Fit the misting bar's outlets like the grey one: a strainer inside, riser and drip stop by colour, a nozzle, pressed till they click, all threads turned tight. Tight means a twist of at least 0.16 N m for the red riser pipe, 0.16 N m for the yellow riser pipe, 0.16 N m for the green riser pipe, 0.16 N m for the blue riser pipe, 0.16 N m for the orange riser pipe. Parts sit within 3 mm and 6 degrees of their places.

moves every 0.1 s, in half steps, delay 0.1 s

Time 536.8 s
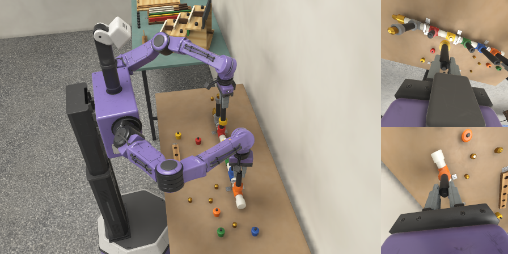C544 R541796480500600500401500517023e474731430 L530764556499600501526501403023e461710603

R498504501500618500500 L519568485
R498504501500576500500 L508554498
R498502501500538500500 L502538499
L500524500
L500514500
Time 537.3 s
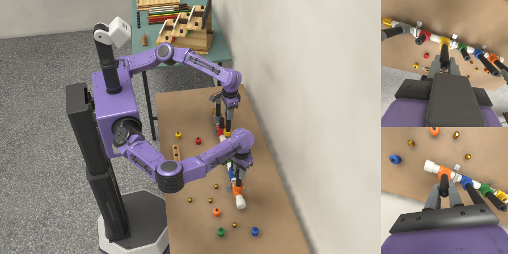C544 R541796480500600500436500577023e474732429 L534777551500600500526501403023e464717598

hold
hold
hold
hold
R500504500500456500511 L491506498
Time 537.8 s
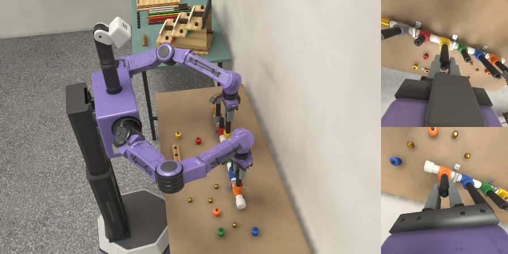C544 R541796480500600500438500578023e474732429 L534779551500600500526500404023e465718598

R500504500500412500500 L483514498
R500502500500376500500 L479528497
R500498500500364500500 L484538500
R498498501500362500500 L490542501
R498500501500360500500 L496538501e505516511
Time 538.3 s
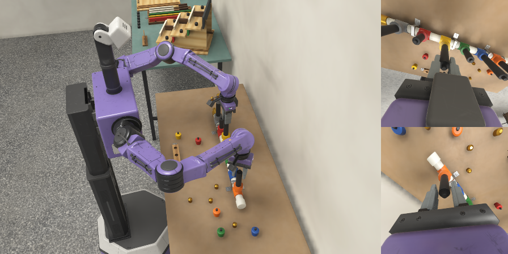C544 R540796480500600500403500524034e474731429 L531783551500600501526501404023e464716600

R500500500500360500500 L500530500
R500500500500360500500 L500524500500492500500
R500498500500360500500 L500516500500454500500
R500498500500360500500 L498512501499410498500
R500500500500360500500 L498510501499376498500e491478480
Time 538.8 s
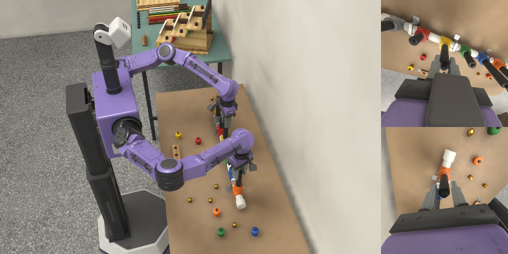C544 R540796480500600500425500433034e474730430 L531789551499600500538500407023e465719600

R500500500500360500500 L500506500499360498500e488476478
R500500500500360500500 L500504500500354500500
R498500501500360500500 L500504500500360500500
R498500501500360500500 L498502501499396498500
R500498500500536500500 L499498502500534500500
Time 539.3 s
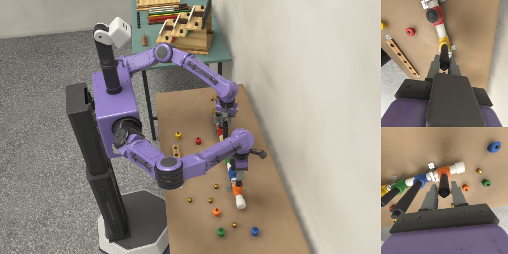C544 R540796480500600500513500401034e474728430 L531790551500600500597500475024e463714596

hold
hold
L499498502
hold
R498500501500524500466 L499498502501524502500
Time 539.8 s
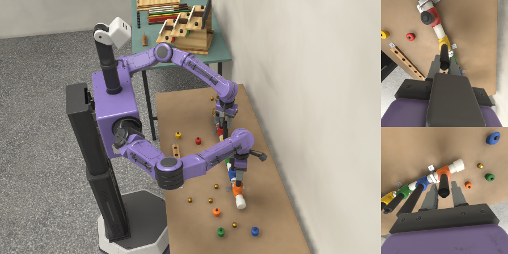C544 R541796480500600500488500401034e474728430 L531790551500600500589500454023e463714596

R499500502500562500500 L499498502501566502500e508516516
R499500502500602500500 L499498502501608502500
R498500499500628500500 L499498502501634502500
R498500501500640500500 L499498502501644502500e513532527
R498500501500642500500 L499498502501646502500
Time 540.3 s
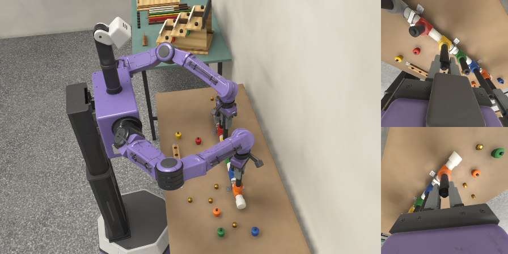C544 R541796480500600500439500421023e474729430 L531790551500600500549500413023e464717599

R498500501500644500500 L499498502501648502500
R498500501500644500500 L499498504501648502500e512534522
R498500499500644500500 L497498505501648502500
R498500499500644500500 L497498505501648502500
R498500499500644500500 L497498505501648502500e510536516
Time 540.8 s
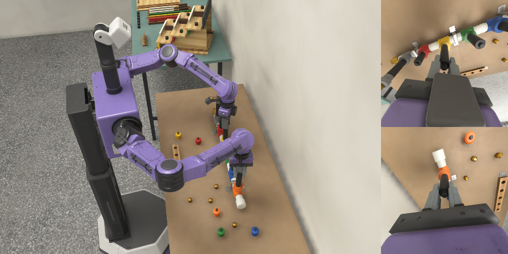C544 R541796480500600500400500509023e474730430 L531790550500600500451500413023e467723604

R498500499500644500500 L499498504502648501500
R498500499500624500500 L499498504502648501500
R498500499500582500500 L499498504501648502500e507536511
R498500499500522500511 L499498504501648502500
R498500499500454500500 L499498504501648502500e506540509
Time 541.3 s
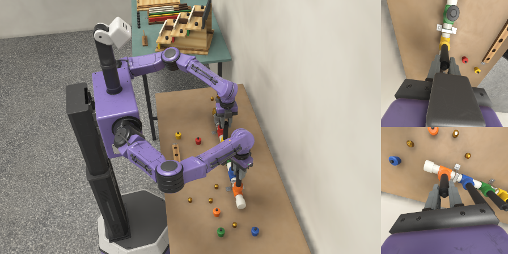C544 R541796480500600500439500579026e474732429 L531790550500600500400500497023e468730607

R498498501500404500500 L499498504501648502500
R501498502500374500500 L499498504501648502500
R501498502500364500500 L499498504501648502500e504534501
R501500502500362500500 L499498504501648502500
R499500502500362500500 L499498504501648502500
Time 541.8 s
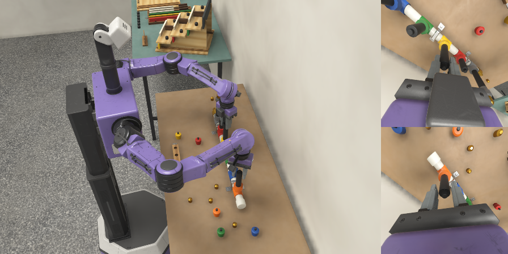C544 R540796480500600501403500523034e474731429 L531791550500600500446500584023e470737608

R499498502499360498500 L501498504501650502500e501534498
R498498501499360498500 L501498504502650501500
R500498500499360498500 L501498504502648499500e503536495
R500500500498362501500 L501498504500648500500
R501500502498362501500 L501498504500648500500e502532493
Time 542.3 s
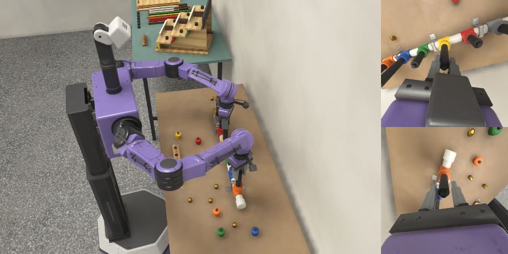C544 R540796480500600500426500433034e474729430 L531791551500600500545500589023e470744608

R501500502498360501500 L501498504500628500500
R499500502500360500500 L501498504502584499500
R500498500500360500500 L501498502500524500510
R501498502500362500500 L501498502502456499500e499494498
R500500500500362500500 L498500501500404500500
